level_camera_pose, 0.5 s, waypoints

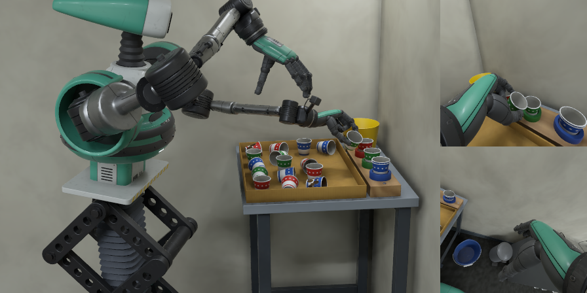R 133 361 1485, 0 100 0, 96 0 -28, 96, tips 15 -12 123, 21 106 124, 4 106 125, -13 107 122, -28 104 102. L 386 621 1909, 67 71 -21, -60 35 -72, 25, tips 15 -18 125, 15 -73 125, 6 -44 67, -10 -42 60, -22 -41 54. Base. Camera 748, -1 32 95, 100 4 0
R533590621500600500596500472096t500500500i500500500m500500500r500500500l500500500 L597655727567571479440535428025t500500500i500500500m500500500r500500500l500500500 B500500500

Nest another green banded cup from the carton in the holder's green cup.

L605649724579550464451515414009t500496499i500504499m500500501r500500501l501501502
